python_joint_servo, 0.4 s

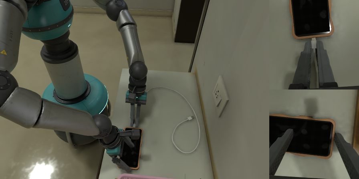R joints 40 74 -87 93 -121 26 37, 350 -374 22, 35 8 -93, -1 -100 -9, 80. L joints 61 -15 -114 46 -86 38 -33, 353 -220 15, -2 -41 -91, -100 5 0, 10. Torso joints 15. Camera 399 -702 714, -7 69 -72, 100 9 0
right.servo_j([0.702, 1.293, -1.522, 1.622, -2.115, 0.458, 0.651])
right.gripper.move(0.080)
left.servo_j([1.058, -0.258, -1.986, 0.801, -1.507, 0.669, -0.579])
left.gripper.move(0.010)
torso.move(0.015)

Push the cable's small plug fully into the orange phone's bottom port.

right.servo_j([0.690, 1.263, -1.512, 1.640, -2.181, 0.486, 0.716])
left.servo_j([1.024, -0.311, -1.966, 0.717, -1.491, 0.655, -0.627])
left.gripper.move(0.000)
